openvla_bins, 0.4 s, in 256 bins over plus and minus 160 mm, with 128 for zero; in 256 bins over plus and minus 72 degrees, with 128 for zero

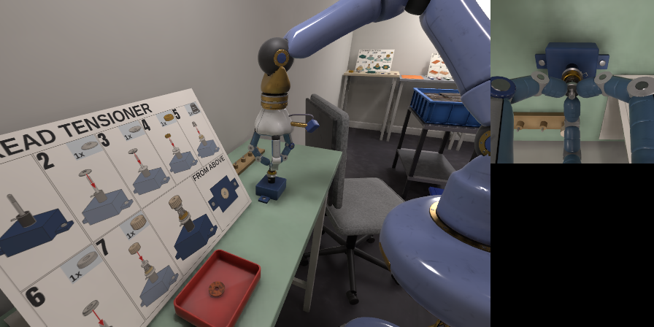R 67 6 626, 2 90 44, -84 25 -48, 12, tips 0 -15 132, 12 7 132, -12 7 132. Base. Camera 357, -1 -90 -44

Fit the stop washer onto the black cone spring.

128 127 128 128 128 128 34 128 123 129 132 131 129 123 131 129 128 128 128
